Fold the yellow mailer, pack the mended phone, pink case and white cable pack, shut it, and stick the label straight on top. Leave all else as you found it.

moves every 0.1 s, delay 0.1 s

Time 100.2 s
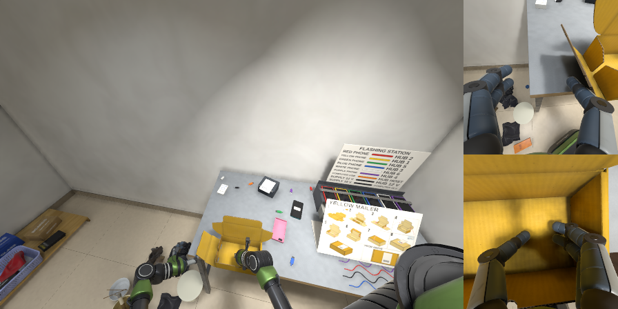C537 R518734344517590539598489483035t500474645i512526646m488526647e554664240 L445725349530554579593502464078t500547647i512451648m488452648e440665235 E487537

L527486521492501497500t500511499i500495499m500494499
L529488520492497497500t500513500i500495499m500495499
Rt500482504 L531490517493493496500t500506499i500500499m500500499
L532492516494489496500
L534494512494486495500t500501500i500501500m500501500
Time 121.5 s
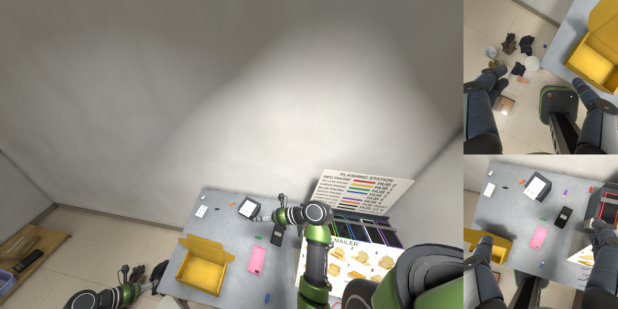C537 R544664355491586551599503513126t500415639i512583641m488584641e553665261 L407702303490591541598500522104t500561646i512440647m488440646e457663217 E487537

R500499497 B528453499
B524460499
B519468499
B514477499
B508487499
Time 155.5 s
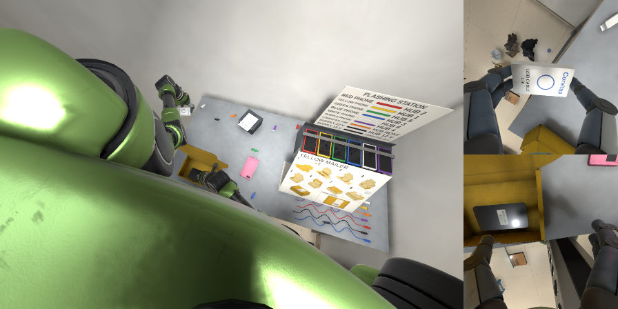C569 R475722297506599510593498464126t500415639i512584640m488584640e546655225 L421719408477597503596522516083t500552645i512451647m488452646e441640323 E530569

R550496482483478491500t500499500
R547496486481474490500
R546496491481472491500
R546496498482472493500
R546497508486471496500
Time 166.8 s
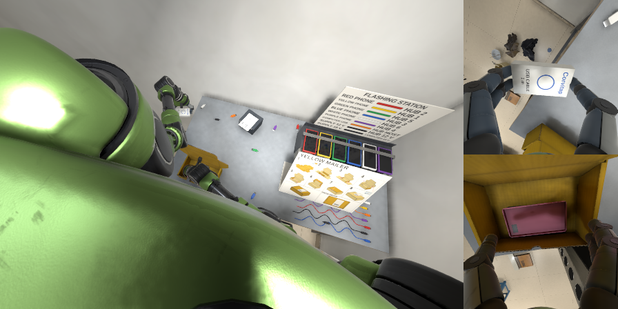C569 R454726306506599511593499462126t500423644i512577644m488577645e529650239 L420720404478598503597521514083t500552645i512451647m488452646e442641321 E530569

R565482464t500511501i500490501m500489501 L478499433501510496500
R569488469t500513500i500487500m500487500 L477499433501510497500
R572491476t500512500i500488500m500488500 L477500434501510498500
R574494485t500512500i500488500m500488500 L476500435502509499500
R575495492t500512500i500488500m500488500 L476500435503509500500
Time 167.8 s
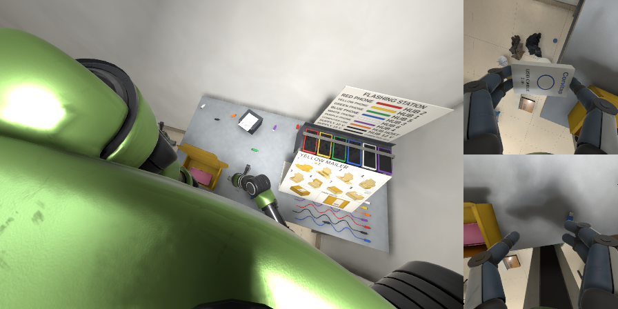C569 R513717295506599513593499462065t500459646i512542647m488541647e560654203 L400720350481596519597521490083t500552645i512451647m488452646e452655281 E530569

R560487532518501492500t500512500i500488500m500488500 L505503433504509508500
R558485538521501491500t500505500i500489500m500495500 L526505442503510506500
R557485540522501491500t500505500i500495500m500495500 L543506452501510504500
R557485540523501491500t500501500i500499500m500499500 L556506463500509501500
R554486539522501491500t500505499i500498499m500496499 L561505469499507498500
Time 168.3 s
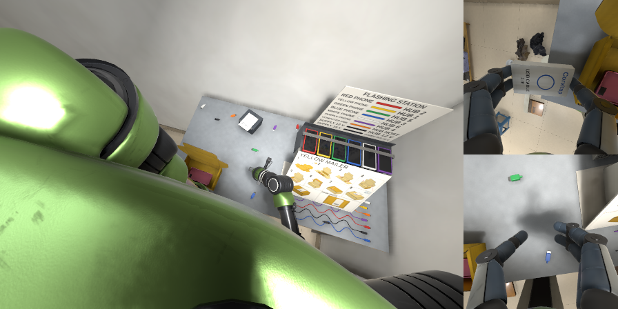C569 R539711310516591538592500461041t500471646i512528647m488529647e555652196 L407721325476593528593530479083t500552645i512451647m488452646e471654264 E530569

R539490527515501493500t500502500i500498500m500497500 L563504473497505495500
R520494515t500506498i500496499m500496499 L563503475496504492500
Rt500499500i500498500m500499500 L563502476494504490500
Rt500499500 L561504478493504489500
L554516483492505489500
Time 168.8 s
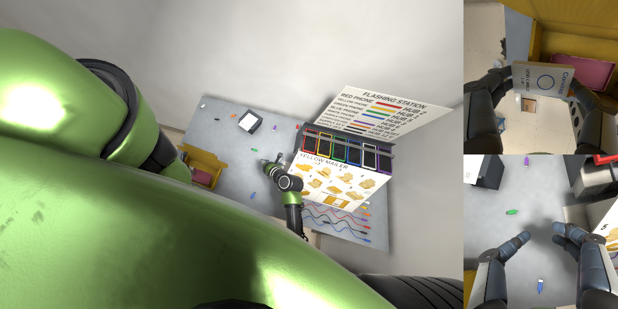C569 R551707319522582552592500461034t500475645i512526646m488525646e551653197 L435723314486596524593521470083t500552645i512451647m488452646e485647248 E530569

R500500499501500500500 L543531489492505489500
L527541495493504490500
L513542501494503492500
L503536502496502495500
L500527502497502497500
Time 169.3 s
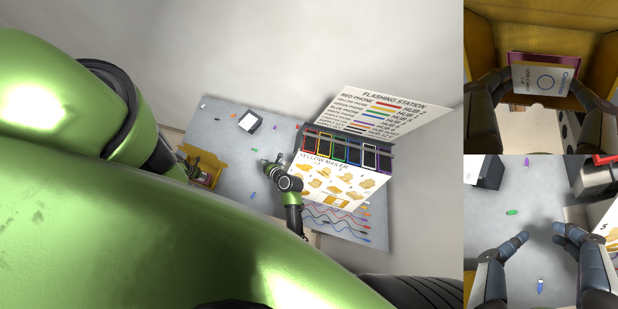C569 R551707319522582553592500461035t500473645i512526646m488526646e551652197 L449737311501599514593504464083t500552645i512451647m488452646e479647243 E530569

L500516500
hold
hold
hold
hold
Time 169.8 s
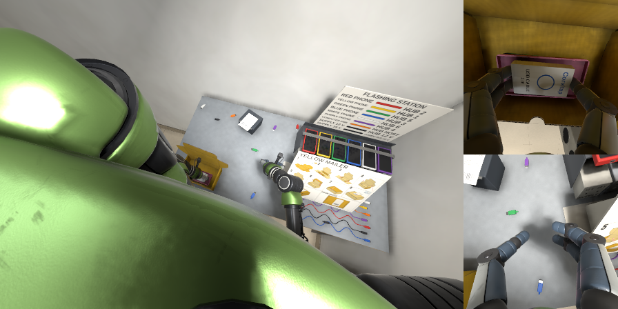C569 R551707319522582553592500461035t500473645i512526646m488526646e551652197 L449742311503599512593502462083t500552645i512451647m488452646e476649247 E530569

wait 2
R499500501 L499500500
R498500501
L499501500
R499499500
hold
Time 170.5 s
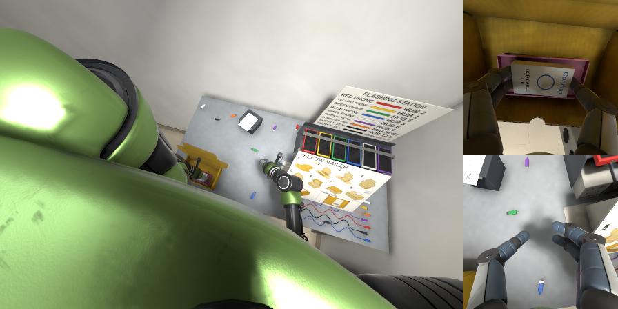C569 R551707319522582553592500461035t500473645i512526646m488526646e551653197 L449742311503599512593502462083t500552645i512451647m488452646e476649247 E530569

L500500500
hold
Lt500486500i500510500m500511500
Lt500495500i500503500m500504500
Lt500501500i500499500m500499500
Lt500502500i500498500m500498500
Lt500503500i500497500m500497500
Lt500504500i500496500m500496500
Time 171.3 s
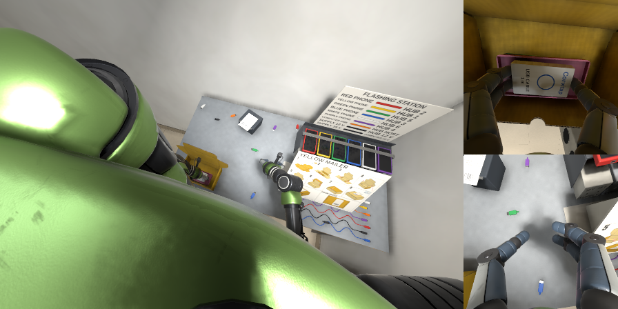C569 R551707319522582553592500461035t500473645i512526646m488526646e551653197 L449743311503599512593502462087t500554645i512449647m488450646e476649248 E530569

hold
Lt500501500i500497500m500496500
hold
hold
L500498500
L500491500
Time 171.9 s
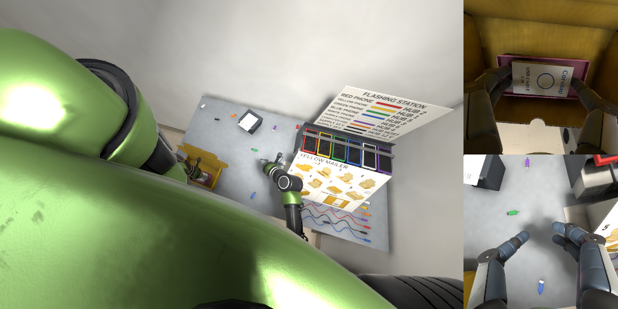C569 R551707319522582553592500461035t500473645i512526646m488526646e551653197 L449743311503599512593502462095t500557645i512445647m488444646e476649247 E530569

L499481499t500495500i500504500m500505500
L499468497503500499500t500487500i500512500m500513500
L499459496506500499500t500487500m500513500
L499457496511500500500t500488500i500512500m500513500
L500461497515501500500i500506500m500506500
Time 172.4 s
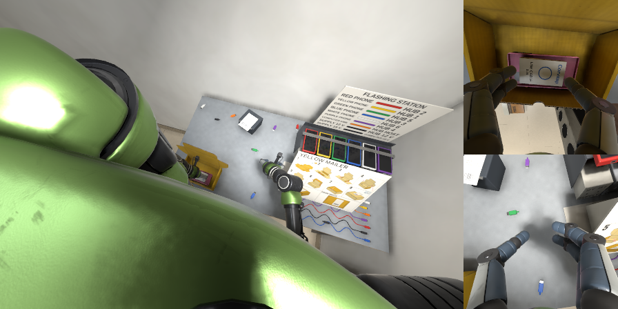C569 R551707319522582553592500461035t500473645i512526646m488526646e551653197 L449730310503598518593504462070t500544645i512456647m488457646e482646243 E530569

L501468499519501501500t500491499i500506499m500507500
L501475501519502502500t500497500i500503500m500503500
L501484501514501502500i500501500m500501500
Lt500488498i500510499m500510499
Lt500498500i500503500m500502500
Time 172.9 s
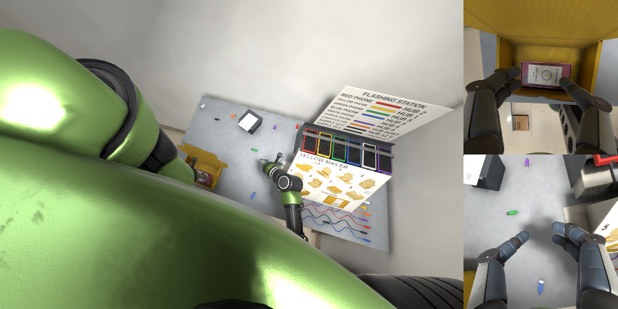C569 R550707320522582553592500461035t500473645i512526646m488526646e551653197 L449720311502592539592514463060t500539645i512461647m488462646e494641243 E530569

Lt500492499i500507499m500507499
L499500500t500505502i500498501m500498501
Lt500504501
Lm500497501 B498501500
Lt500502500i500499500 B491504500
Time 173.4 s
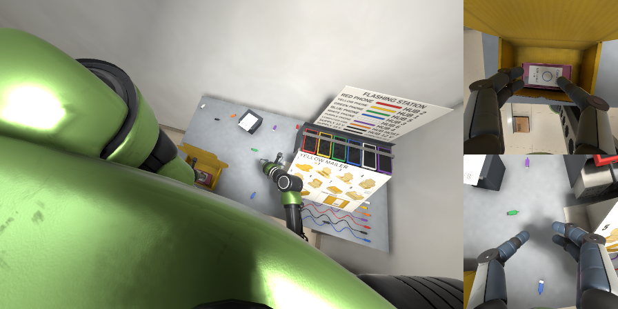C569 R551707319522582553592500461035t500473645i512526646m488526646e551653197 L449720311502592540592514463053t500536646i512465647m488466647e495641243 E530569

B481509501
B471514501
B462518501
B454522501
B447525502
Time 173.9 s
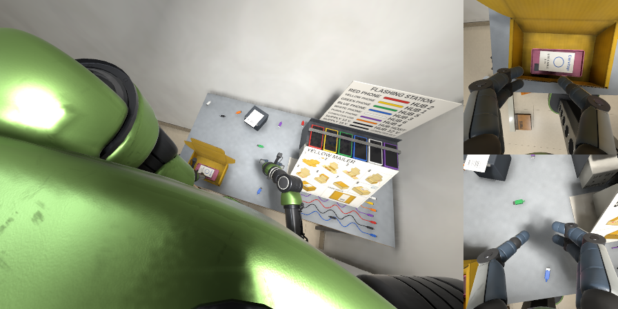C569 R550707319522582553592501461035t500473645i512526646m488526646e550652196 L448719310502592540592514463055t500537646i512465647m488465647e495641243 E530569

B442527502
B440528502
B439529502
B439529502
B441528501
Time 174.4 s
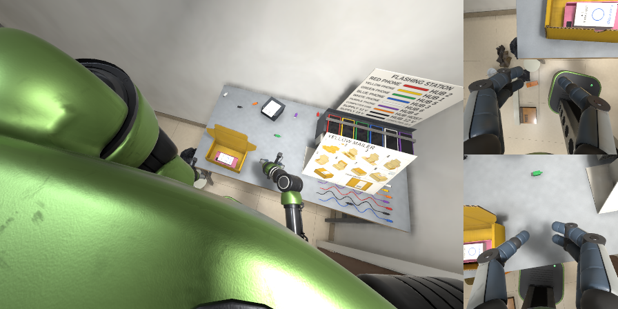C569 R551707320522582553592500461035t500473645i512526646m488526646e554653199 L449720311502592540592514463055t500537646i512465647m488465647e498641245 E530569

B445526501
B451524502
B458520502
B466516501
B475512500
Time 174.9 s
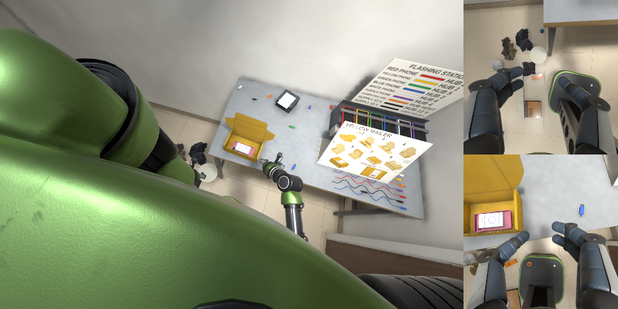C569 R551707320523582553592500461035t500473645i512526646m488526646e553653198 L450720312502592540592514463055t500537646i512465647m488465647e497641244 E530569

B485507500
hold
hold
hold
hold
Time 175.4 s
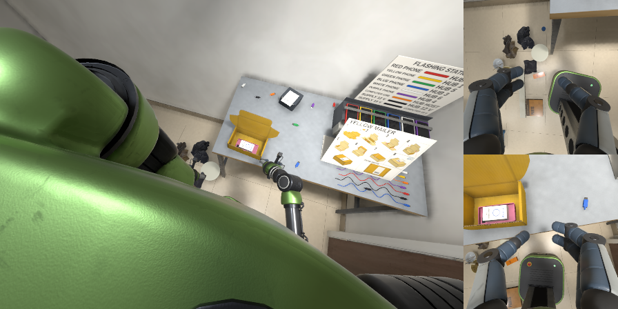C569 R550707319522582553592500461035t500473645i512526646m488526646e551653197 L449720311502592540592514463055t500537646i512465647m488465647e495641243 E530569

hold
hold
hold
hold
hold
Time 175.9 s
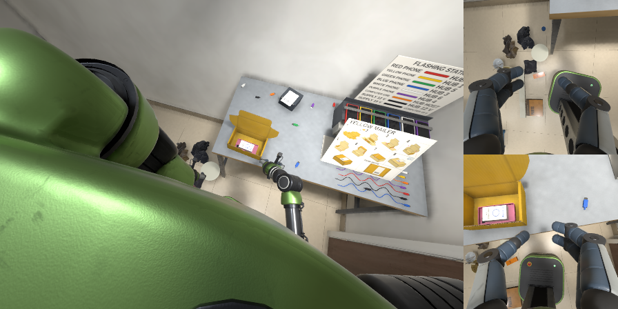C569 R551707320522582553592500461035t500473645i512526646m488526646e552653197 L449720311502592540592514463055t500537646i512465647m488465647e495641243 E530569

hold
R497511519495500502500
R494522537491500504500
R492530552487500505500
R492533556486499505500
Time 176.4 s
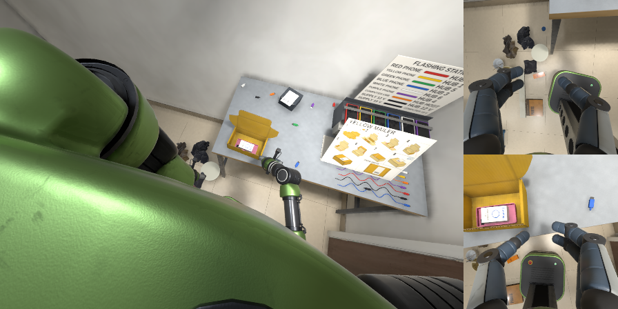C569 R549713329519587546592500461035t500473645i512526646m488526646e552655211 L449719311502592540592514463055t500537646i512465647m488465647e495641243 E530569

R493534556485499506500
R495534553486500506500
R498535543488500505500
R500536530491500504500
R501536516
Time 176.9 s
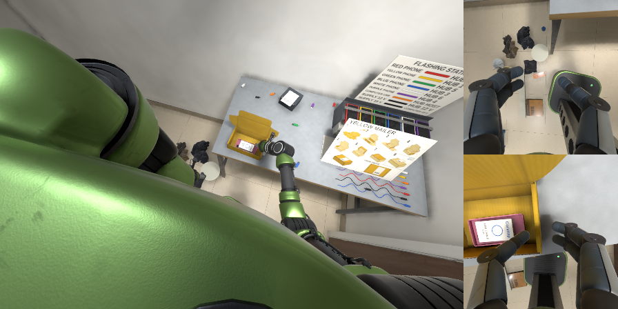C569 R547727348513595530592499461035t500473645i512526646m488526646e552653238 L449720311502592540592514463055t500537646i512465647m488465647e495641242 E530569

R501534506
R500523500
R500511499
hold
Rt500503500i500497500m500497500
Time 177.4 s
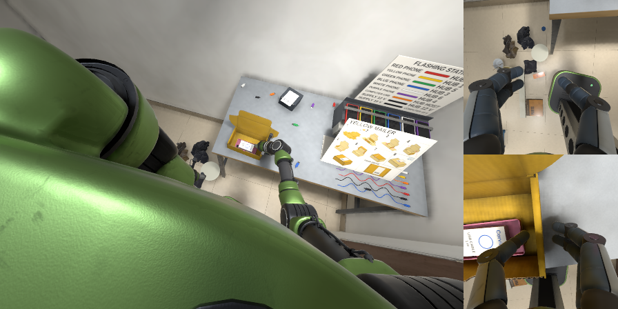C569 R547738351511596527592500461035t500473645i512526646m488526646e553650250 L449720311502592540592514463055t500537646i512465647m488465647e495641242 E530569

Rt500504500i500496500m500496500
hold
Rt500504500i500496500m500496500
Rt500504500i500496500m500496500
Rt500504500
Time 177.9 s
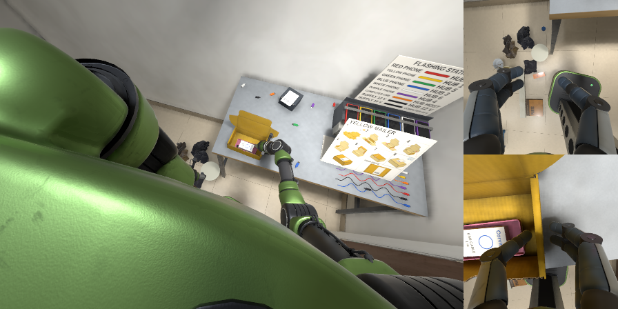C569 R547738351511596527592500461025t500479645i512521646m488521646e553650250 L449720311502592540592514463055t500537646i512465647m488465647e495641242 E530569

Rt500504500i500496500m500496500
Rt500504501i500496501m500496501
Rt500504501
Rt500504500i500496500m500496500
Rt500506500i500494500m500494500
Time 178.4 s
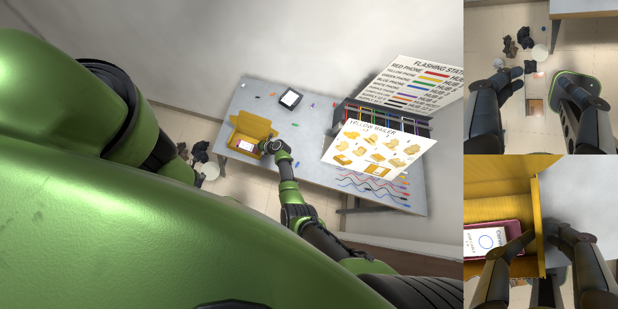C569 R547738351511596527592500461015t500484646i512516647m488516647e553650250 L449720311502592540592514463055t500537646i512465647m488465647e495641242 E530569

Rt500506500i500494500m500494500
Rt500501500i500495500m500495500
Ri500494500m500494500
Rt500507497i500496498m500496498
Rt500518492i500489495m500490495
Rt500527486i500483491m500483491
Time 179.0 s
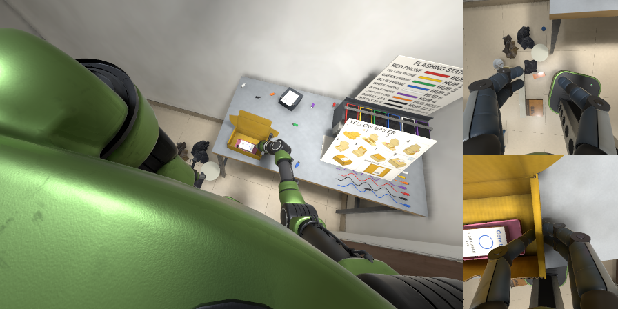C569 R548738351512596527592500461007t500486646i512510647m488510647e553650250 L449720311502592540592514463055t500537646i512465647m488465647e495641242 E530569

Rt500527485i500481490m500481490
hold
Ri500480490
R500499499
R500501499
R500502499
hold
R500502499
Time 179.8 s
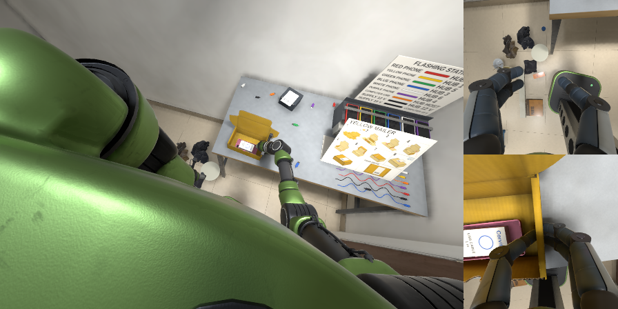C569 R548739351512596527592500461003t500489645i512510646m488509646e553650250 L449720311502592540592514463055t500537646i512465647m488465647e495641243 E530569

hold
hold
R501502500500499500500
R504502502500497500500
R507502504500494500500
R511502506500492500500
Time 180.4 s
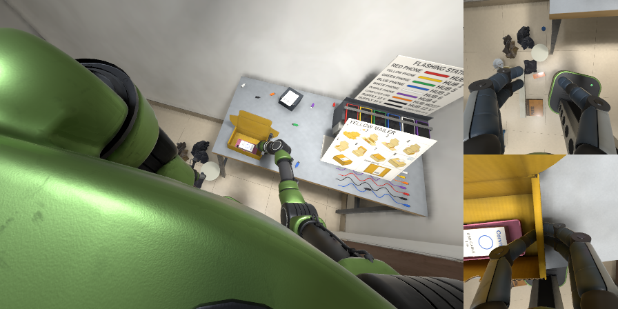C569 R548739352511596527593500463003t500489645i512510646m488509646e554650252 L449720311502592540592514463055t500537646i512465647m488465647e495641243 E530569

R512502506500491500500
R512502506500490500500
R510502505500492500500
R507502503499493501500
R505501502
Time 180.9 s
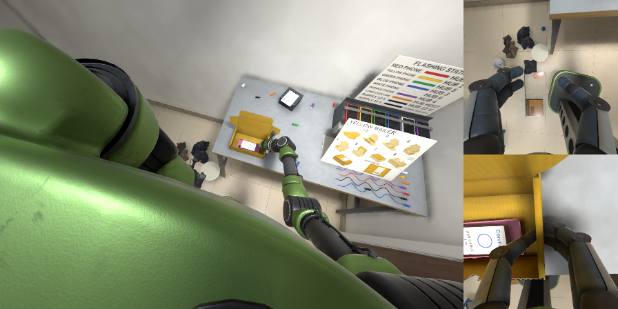C569 R552739355508595529596500474003t500489645i512510646m488509646e556648257 L449720311502592540592514463055t500537646i512465647m488465647e495641243 E530569

R503501500500498500500
hold
hold
hold
R500499499
hold
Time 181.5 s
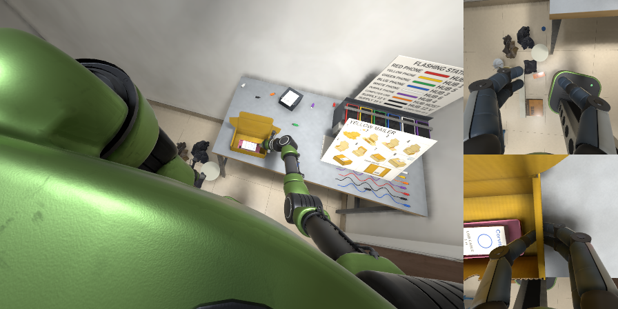C569 R553739355507596529597500477003t500489645i512510646m488509646e557647258 L449720311502592540592514463055t500537646i512465647m488465647e495641243 E530569

hold
hold
Rt500521489i500482491m500484492 L499498521502505501500
Rt500509496i500492497m500493497 L498496544503509502500
Rt500499500i500501500m500501500 L500493563504513502500
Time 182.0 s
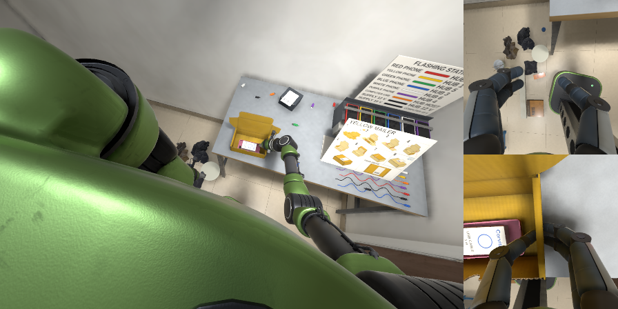C569 R553739355507596529597500477003t500489645i512510646m488509646e556647258 L449719314502591540591515461055t500537646i512465647m488465647e493641242 E530569

R499498499t500498500i500502500m500502500 L504491567505514502500
R499487499500501500500t500498500i500503500m500503500 L512486566505514502500
R501473498500502500500t500501500i500500499m500500499 L521482562504512502500
R505460493501503500500t500497500i500503500m500503500 L531476556504510502500
R510454488t500488500i500512500m500512500 L538472550503509501500
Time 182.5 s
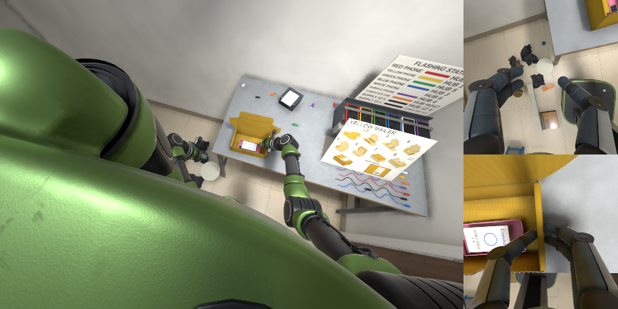C569 R553731354507595529597500475009t500486645i512513646m488512646e556649252 L455713344507589545580522444055t500537646i512465647m488465647e466651248 E530569

R519452480503502499500t500478500i500520501m500520501 L543470545503508501500
R527452476505501499500t500480500i500520500m500520500 L544469543503508500500
R531453476506499498500m500514500 L545469542503507500500
R530454481505497497500 L545469542503507500500
R523461491504491495500 L545471543503508501500
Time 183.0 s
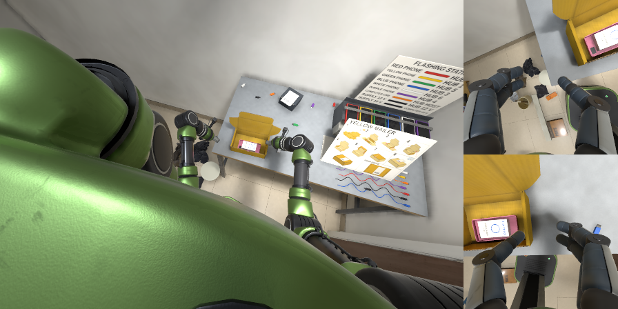C569 R562713347509593534597500474052t500464645i512534647m488533646e556653240 L471702362510588547574525437055t500537646i512465647m488465647e458654260 E530569

R515470501503486492500 L544474546501507501500
R508477511502482490500 L543481550494505502500
R505479516501480490500 L541490553487503504500
R503480519501480490500 L538498548481501505500
R503480520501480490500 L533502538479501505500
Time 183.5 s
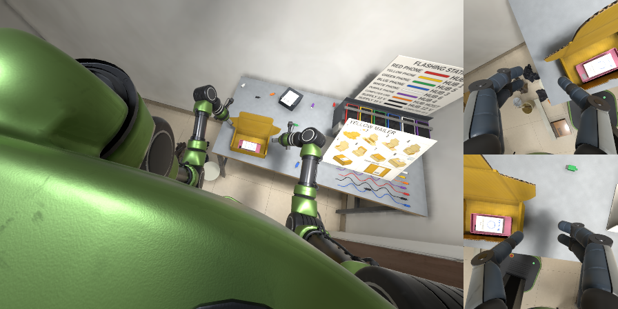C569 R568701349512591540599489496054t500463645i512535647m488535646e557653241 L490694383510591539568523430055t500537646i512465647m488465647e458655286 E530569

R502481520501480490500 L523502521485500504500
R502482521500480491500 L511500508
R502487528495485495500
R501491536489490499500
R497498541484496502500
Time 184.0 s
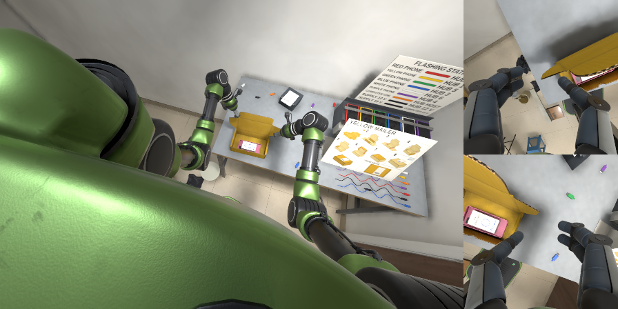C569 R569694360511590542595478523055t500463645i512535647m488535646e559648253 L497695390506597524567514427055t500537646i512465647m488465647e463650306 E530569

R494503538481498504500
R494504525486500504500
hold
R498499500498500501500
hold
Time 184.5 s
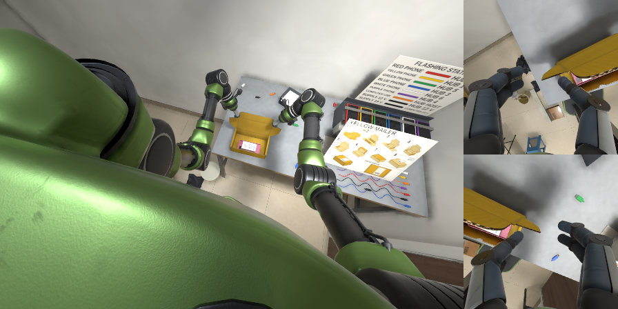C569 R567695371506597523595487529055t500463645i512535647m488535646e563633277 L497695389506597524567514427055t500537646i512465647m488465647e463650304 E530569

hold
hold
hold
R501500500
hold
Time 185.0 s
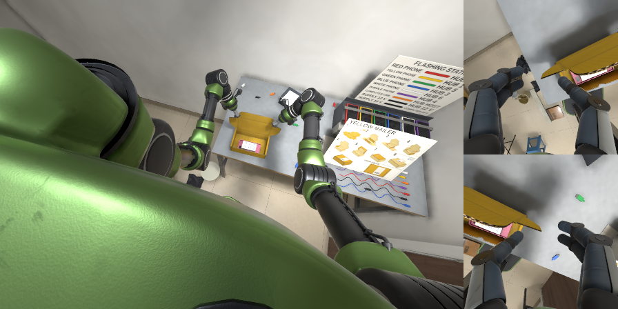C569 R567695371506597523595487529055t500463645i512535647m488535646e563633278 L497695390506597524567514427055t500537646i512465647m488465647e463650306 E530569

R501499498
hold
hold
hold
hold
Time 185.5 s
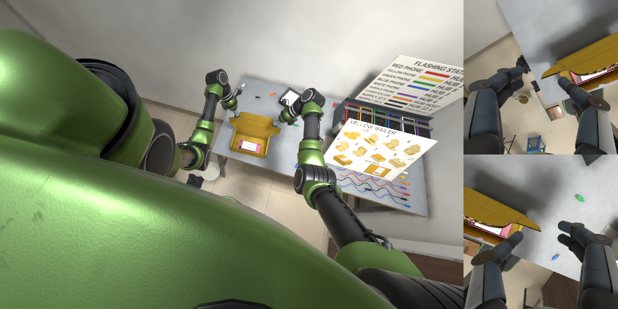C569 R567695371506597523595487529055t500463645i512535647m488535646e563633278 L497695390506597524567514427055t500537646i512465647m488465647e463650306 E530569

hold
R487510503496501501500 L514509495496499501500
R475520507492501502500 L527519491492498502500
R471527508491503503500 L531527490491496502500
R477526506494506503500 L525527492493493500500
R486518501497512503500 L514519494496488499500
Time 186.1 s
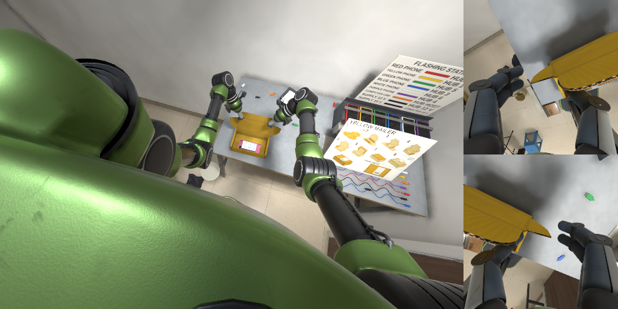C569 R561701373505599516595491529055t500463645i512535647m488535646e562627285 L503700388504598517568510427055t500537646i512465647m488465647e466648308 E530569

R493509497500517503500 L507510494498483497500
R497502494501520503500 L502503493499480497500
R498500491501521503500 L499500492499479497500
R499500492501522503500 L498499493499478497500
R498501492501522503500 L499500493499478497500
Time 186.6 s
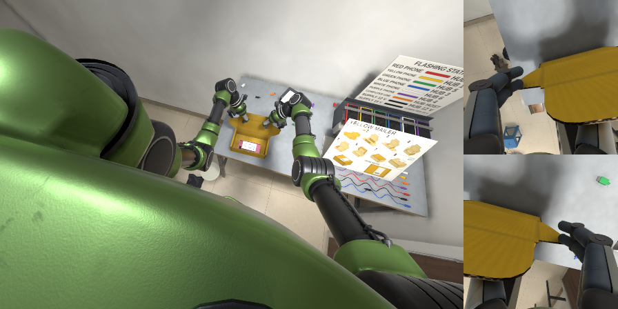C569 R557706373504599513600496503055t500463645i512535647m488536646e560631281 L507706386503599513585504448055t500537646i512465647m488464647e465650304 E530569

R497501493501522503500 L501500493500478496500
R496501493501522503500 L502500492500478496500
R494500493501522503500 L503500491500478496500
R491500493502522503500 L506500490500477497500
R487501494502522503500 L510500489500477497500
